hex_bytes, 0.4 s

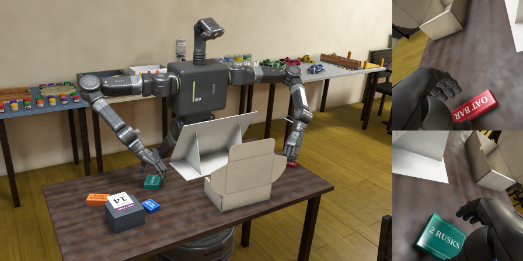R -176 831 1397, 0 100 0, 99 0 -10, 83, tips 15 -1 125, 21 95 126, 4 98 125, -12 98 122, -28 99 105. L 493 837 1612, 0 100 0, 53 0 85, 48, tips 15 -17 124, 21 -80 126, 4 -79 125, -13 -80 122, -27 -81 109. Base. Camera 885, 1 40 92, 100 -3 0

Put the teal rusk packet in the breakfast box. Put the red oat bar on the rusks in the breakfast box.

8197F697B80080080040F80082E8037FF7EC8018007E18008007F28008007E280982A80594B80080080080180181B802800800800800800800800800800800800800800800800
